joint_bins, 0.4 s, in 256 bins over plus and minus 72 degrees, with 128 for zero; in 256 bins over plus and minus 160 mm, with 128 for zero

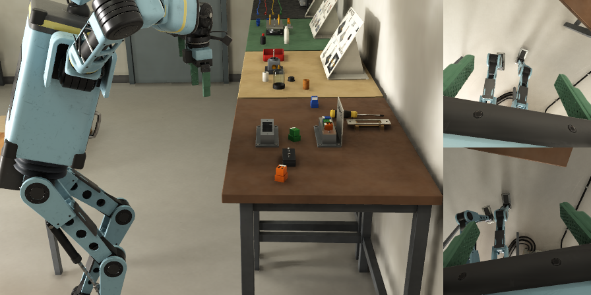R joints 2 127 29 121 123 -77 42, 379 -321 279, 0 0 -100, 0 -100 0, 110. L joints 126 17 -84 97 106 -99 82, 430 28 281, 0 0 -100, 0 -100 0, 110. Torso joints 457. Base. Camera -33 -1820 758, 27 87 -40, 95 -31 -3

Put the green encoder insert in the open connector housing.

129 128 128 129 128 128 128 255 128 128 128 129 128 128 128 255 128 209 105 104
